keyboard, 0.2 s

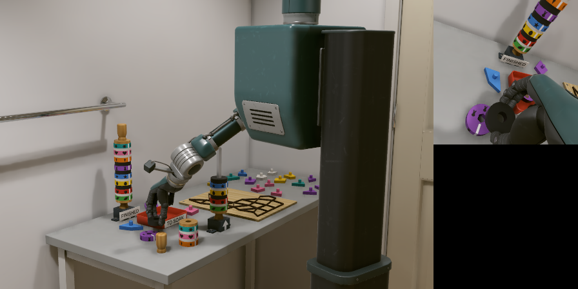R -172 500 1524, -14 99 -6, -51 -2 86, 43, tips 15 17 124, 24 76 125, 6 75 125, -10 42 56, -22 42 51. Base. Camera 557, 0 18 98, 100 0 0

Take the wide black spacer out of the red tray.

> a10 f9 s7 x15
